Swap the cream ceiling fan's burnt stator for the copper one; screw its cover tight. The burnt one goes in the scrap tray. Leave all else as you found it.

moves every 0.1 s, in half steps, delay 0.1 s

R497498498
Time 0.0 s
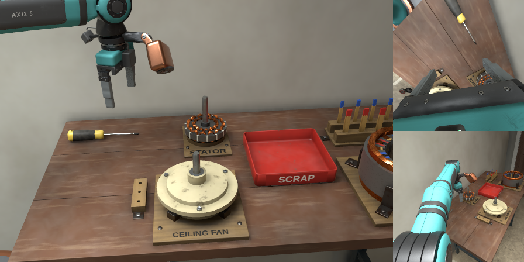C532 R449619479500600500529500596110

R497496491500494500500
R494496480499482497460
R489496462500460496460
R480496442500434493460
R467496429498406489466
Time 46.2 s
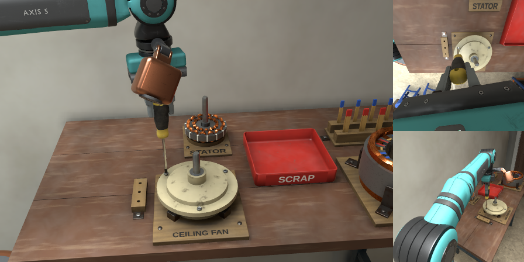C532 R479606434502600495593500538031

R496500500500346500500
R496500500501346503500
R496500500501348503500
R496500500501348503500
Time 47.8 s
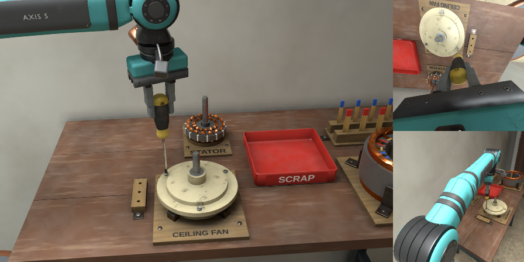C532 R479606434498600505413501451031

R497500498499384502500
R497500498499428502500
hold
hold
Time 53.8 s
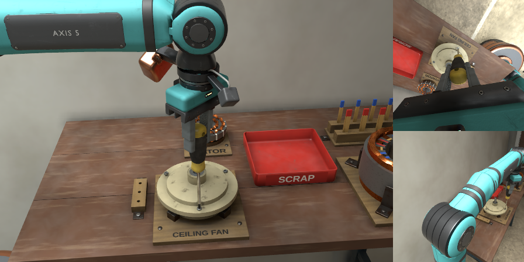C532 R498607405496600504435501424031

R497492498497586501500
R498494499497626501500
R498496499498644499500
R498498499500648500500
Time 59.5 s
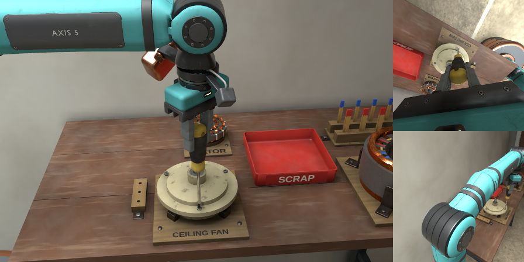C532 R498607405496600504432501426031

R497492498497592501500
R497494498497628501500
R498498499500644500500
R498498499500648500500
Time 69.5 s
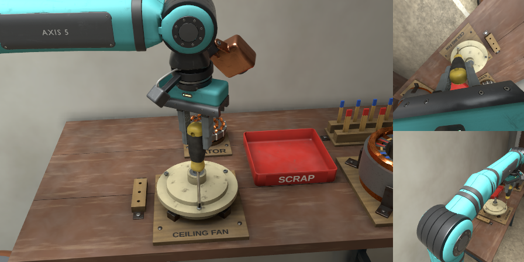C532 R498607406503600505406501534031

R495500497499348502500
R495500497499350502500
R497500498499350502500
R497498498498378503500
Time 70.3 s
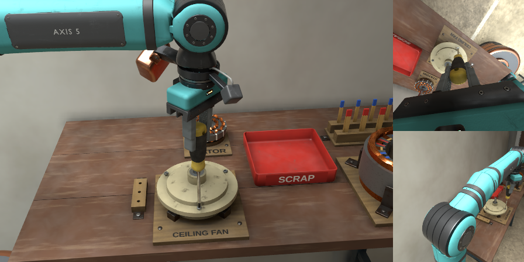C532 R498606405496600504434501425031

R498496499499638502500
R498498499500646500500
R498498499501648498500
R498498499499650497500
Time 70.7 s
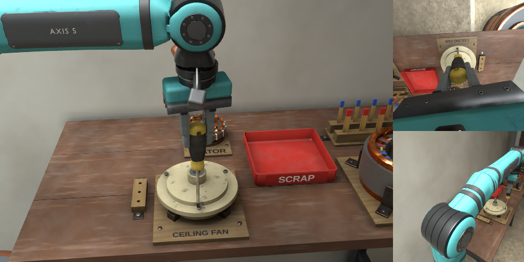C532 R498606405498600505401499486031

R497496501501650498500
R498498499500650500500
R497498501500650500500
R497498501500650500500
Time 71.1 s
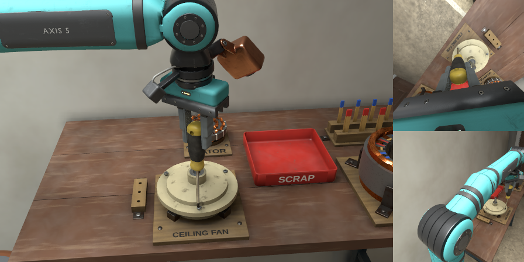C532 R498606405503600504422500563031

R497496501500650500500
R497498501501650498500
R497498501501650498500
R496498500498650499500
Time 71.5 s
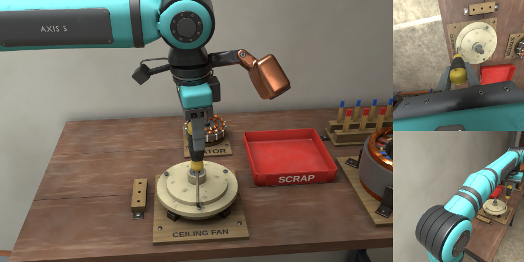C532 R498606405505600501492500600031

R497498501498650499500
R497498501497650501500
R498498499500650500500
R497498498500650500500
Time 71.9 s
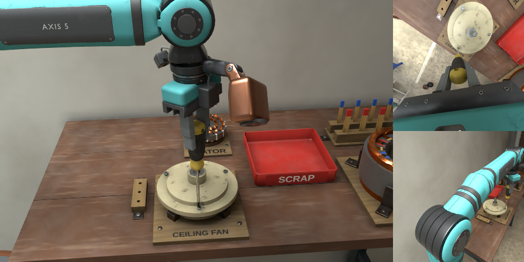C532 R498606405504600496568500574031

R497496498500650500500
R496496500499650502500
R497496501499650502500
R497498501499650502500
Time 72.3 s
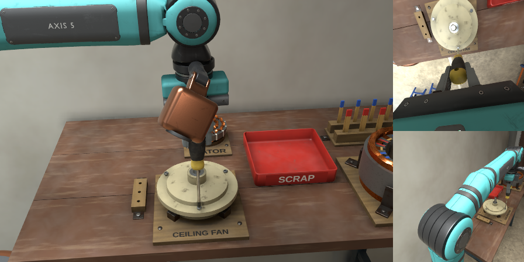C532 R498606405500600495600500501031

R498502499500650500500
R498504499500628500500
R497504498500586500500
hold
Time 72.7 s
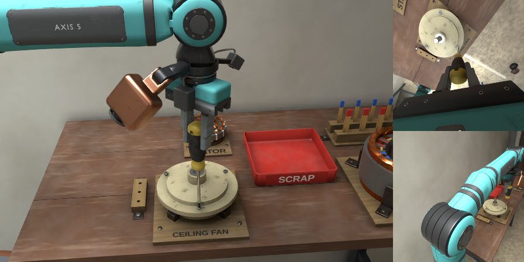C532 R498607405496600496573500431031

hold
hold
R498500499
R498500499499496502500
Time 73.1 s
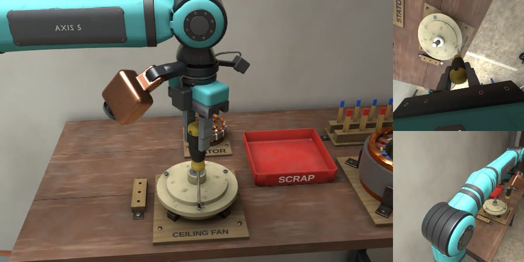C532 R498607405496600497564500423031

R498500499499460502500
R498500499500414500500
R497500498500376500500
R497500498500356500500
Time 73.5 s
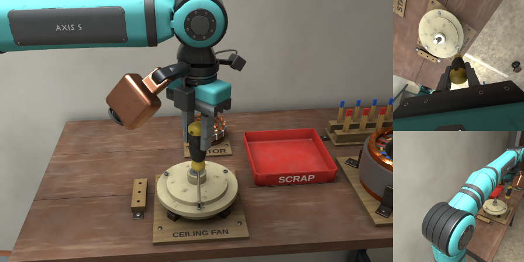C532 R498607405497600496581500441031

R498500499500350500500
R497500501500348500500
R497500501500348500500
R497500501500348500500
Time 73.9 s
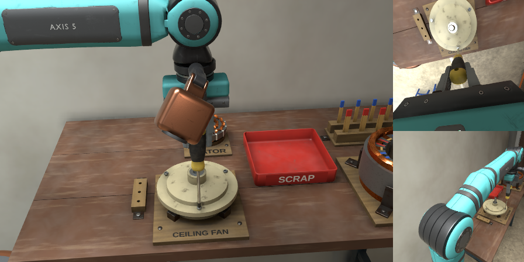C532 R498607405501600495599500516031

R497500501500348500500
R497500501501348503500
R496500500502348501500
R496500500501348503500
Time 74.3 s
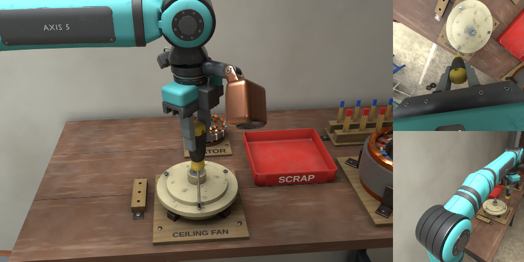C532 R498607405505600497556500583031

R496500500502348501500
R496500500501348503500
R496500500501348503500
R496500500499348502500
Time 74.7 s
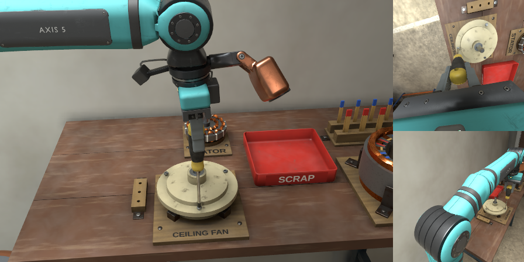C532 R498607405506600501478500598031

R496500500499348502500
R496500500499348502500
R497500498498348503500
R497500498498348503500
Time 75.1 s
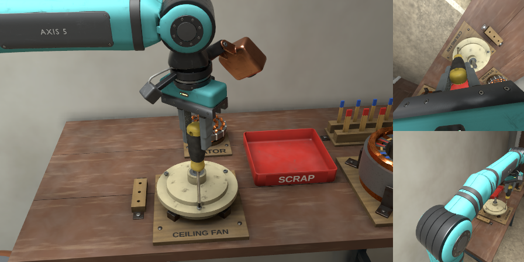C532 R498607405504600505414501551031

R495500497499348502500
R495500497499348502500
R495500497499348502500
R497500498498350503500
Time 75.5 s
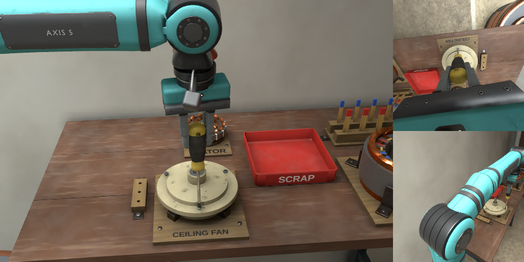C532 R498607405499600506404501472031

R497498498498380503500
R497494498
R497492498499498502500
R497492498497564501500
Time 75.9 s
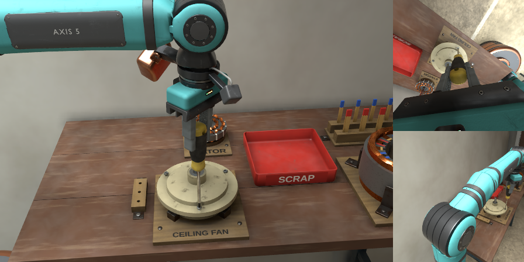C532 R498606405496600504437501423031

R497492498497614501500
R498496499497638501500
R498498499500646500500
R498498499501648498500
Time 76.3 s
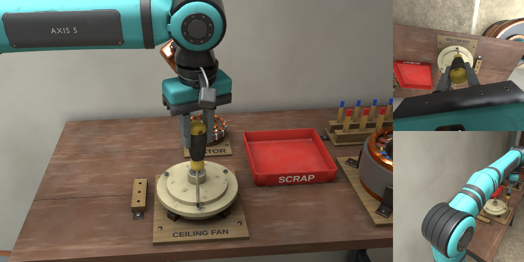C532 R498606405497600504405499469031

R498498499499650497500
R497498501499650497500
R497498501500650500500
R497498501500650500500
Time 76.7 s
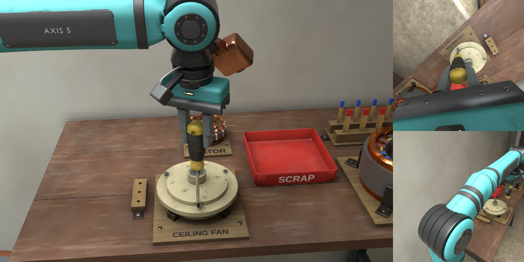C532 R498606405502600504412500547031

R497498501501650498500
R497496501501650498500
R497498501501650498500
R497498501500650500500
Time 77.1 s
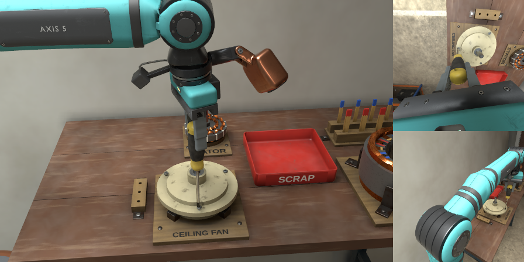C532 R498606405505600501474500597031

R498498499500650500500
R498498499497650501500
R497498498498650499500
R497498498498650499500
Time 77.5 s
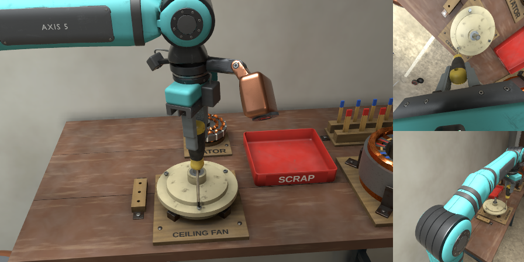C532 R498606405504600497553500585031

R496496500500650500500
R496496500500650500500
R497496501500650500500
R498496499499650502500
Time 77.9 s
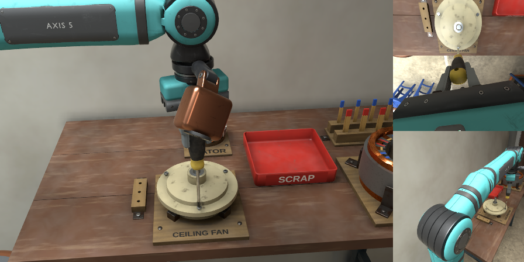C532 R498606405501600495598500520031

R497498501499650502500
R498504499500650500500
R497506501500600500500
R497504498500514500500
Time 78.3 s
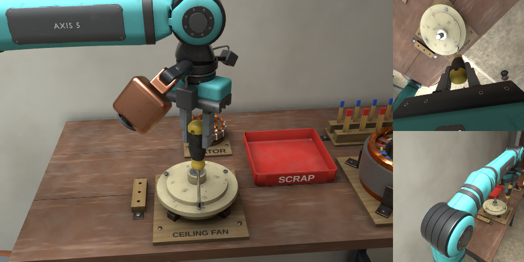C532 R498606405497600495582500442031

R497502498500430500500
R498500499500376500500
R498500499500356500500
R498500499499350502500
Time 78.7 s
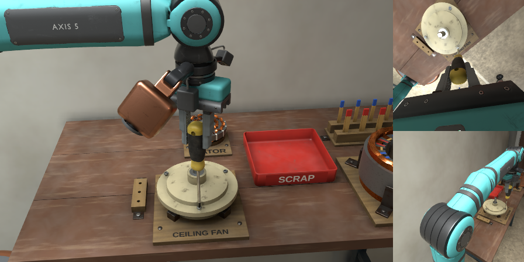C532 R498606405499600495595499468031

R498500499499348502500
R497500501500348500500
R496500500500348500500
R496500500502348501500
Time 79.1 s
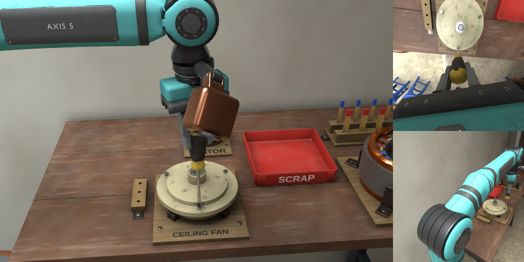C532 R498606405503600495588500547031

R496500500501348503500
R496500500501348503500
R496500500501348503500
R496500500501348503500
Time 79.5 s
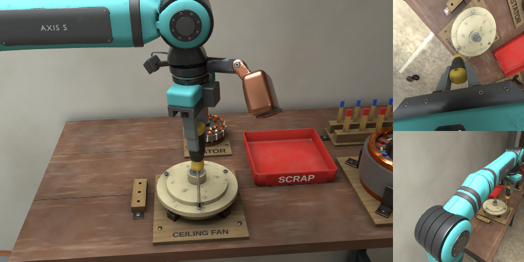C532 R498606405506600498526500596031

R496500500501348503500
R496500500501348503500
R496500500499348502500
R497500498499348502500
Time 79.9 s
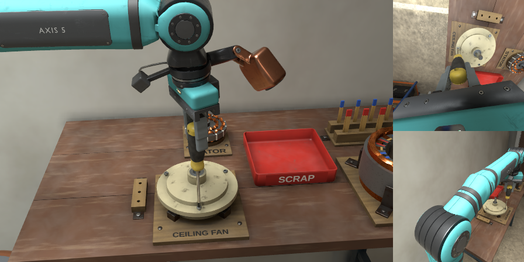C532 R498606405505600503448500585031

R497500498499348502500
R497500498498348503500
R497500498498348503500
R497500498499348502500
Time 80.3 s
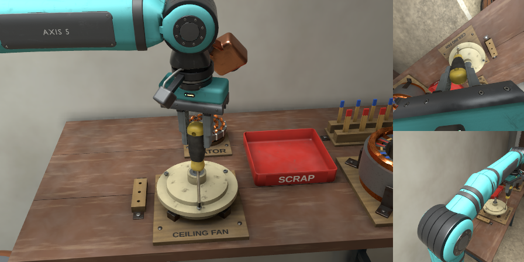C532 R498606405502600505402501520031

R497500498499348502500
R497500498499348502500
R497500498499366502500
R497500498499408502500
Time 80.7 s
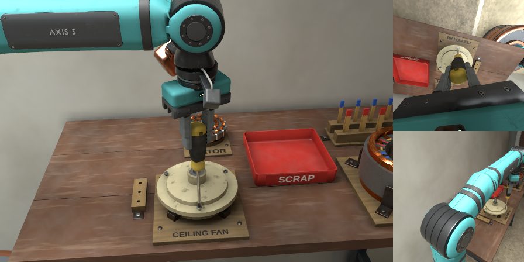C532 R498606405497600505418501442031

hold
R497500498499482502500
hold
hold
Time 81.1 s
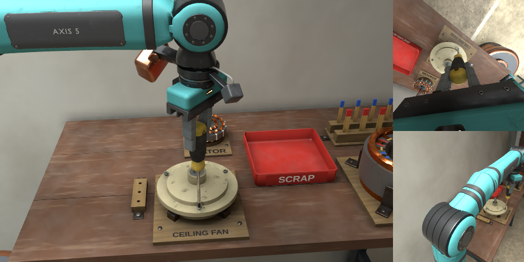C532 R498606405496600504439501421031

R497488498
R498476499499506502500
R509468501497542501500
R523468505497586501500
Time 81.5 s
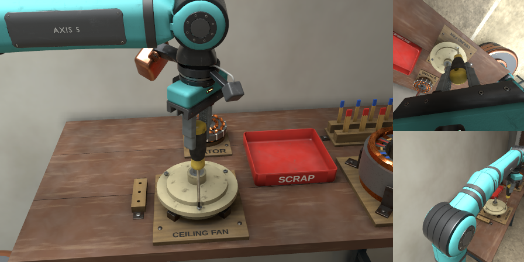C532 R498605405495600503438500422031

R545474512498622499500
R563482524501638498500
R576488544501642498500
R578494564501640498500
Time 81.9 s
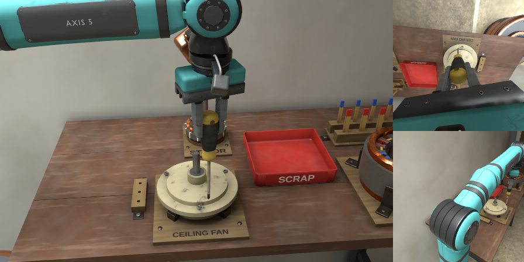C532 R505601407498600505404499472031

R565498584499638497500
R549502598499636497500
R525504602499634497500
R505508599499632497500
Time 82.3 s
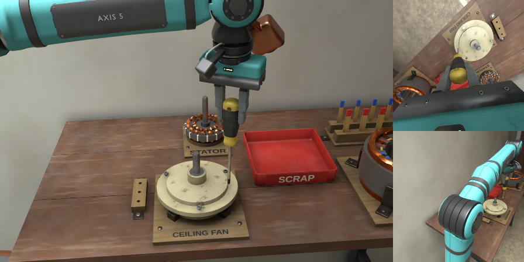C532 R515601420501600504411499546031

R490510586499634497500
R480516568499636497500
R480518549500638500500
R484516528500640500500
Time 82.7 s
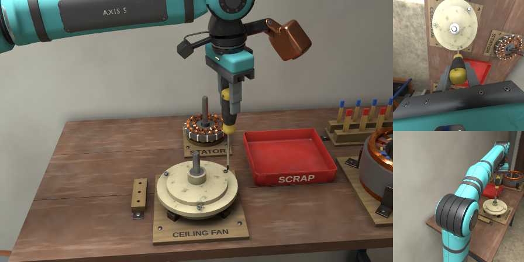C532 R515604434505600502464500593031

R490510512500642500500
R495508504498644499500
R496504500498646499500
R497502498498646499500
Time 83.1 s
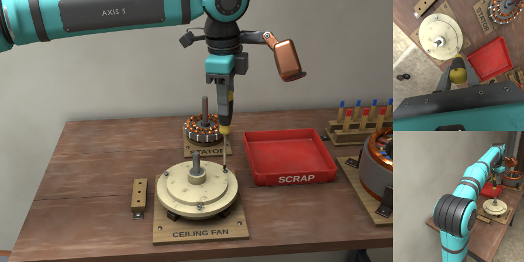C532 R513606436505600498540500592031

R497500498500646500500
R497498498500646500500
R497498498500646500500
R497496498500646500500
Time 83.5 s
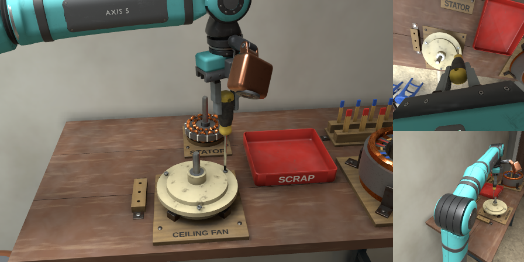C532 R513607436502600495593500536031

R498498499500646500500
R498502499499646502500
R498506499499604502500
R498504499499520502500
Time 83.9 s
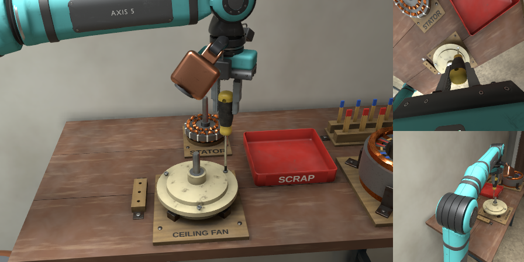C532 R513607436498600495591499459031

R497502498500436500500
R497502498500380500500
R497502498500358500500
R498502499499350502500
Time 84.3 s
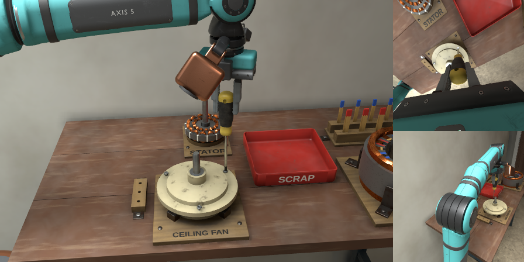C532 R513607436500600495599499484031

R498502499501348503500
R496500500502348501500
R496500500502348501500
R496500500502348501500
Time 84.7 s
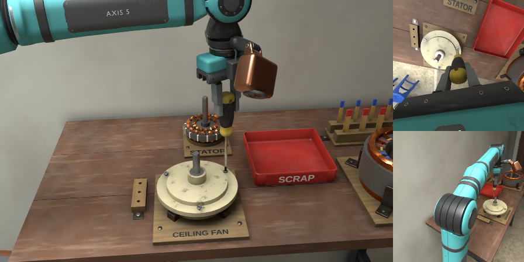C532 R514607436504600496580500560031

R496500500501348503500
R496500500501348503500
R496500500501348503500
R496500500501348503500
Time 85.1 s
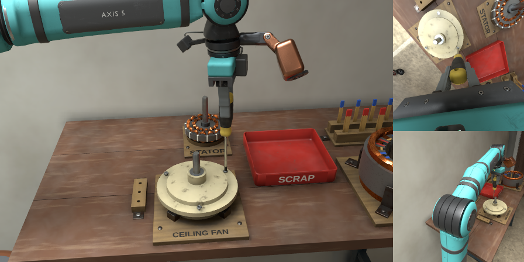C532 R514607436506600499511500599031

R496500500501348503500
R496500500501348503500
R494500498499348502500
R494500498499348502500
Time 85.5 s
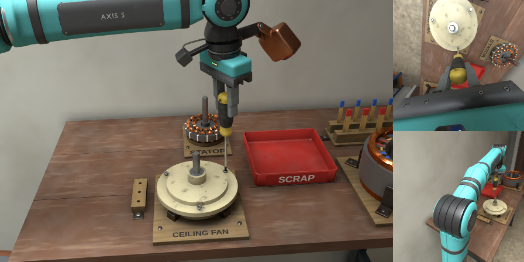C532 R514607436505600503435501576031

R495500497499348502500
R497500498500348504500
R497500498498348503500
R497500498498348503500
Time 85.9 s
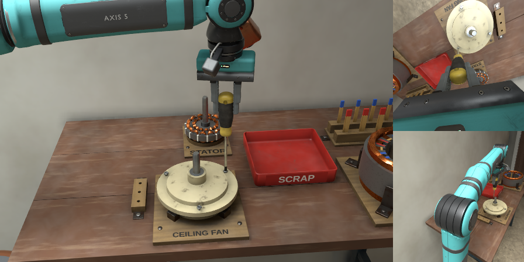C532 R513607437501600506400501505031

R495500497499348502500
R495500497499348502500
R497498498499362502500
R497496498499402502500
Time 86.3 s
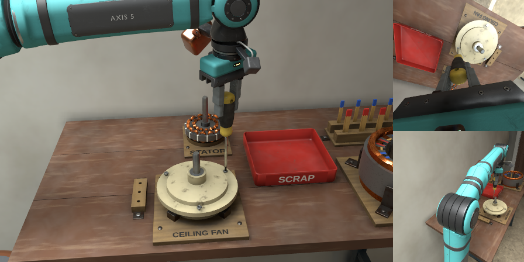C532 R513607436497600504428501430031

R497492498499458502500
R497492498499532502500
R497492498499592502500
R497494498499630502500
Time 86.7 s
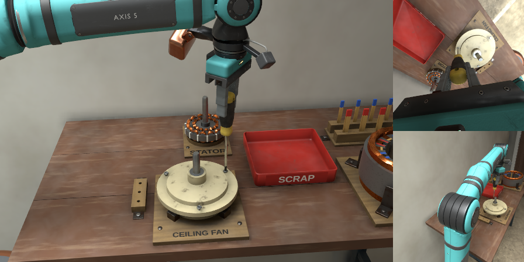C532 R513607436496600503443500418031

R498496499500644500500
R497496498500648500500
R497496498500648500500
R497498498500650500500
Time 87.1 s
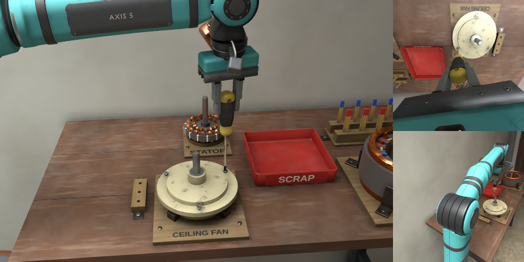C532 R513606436499600505402500480031

R498498499498650499500
R498498499499650497500
R498498499499650497500
R497498498499650497500
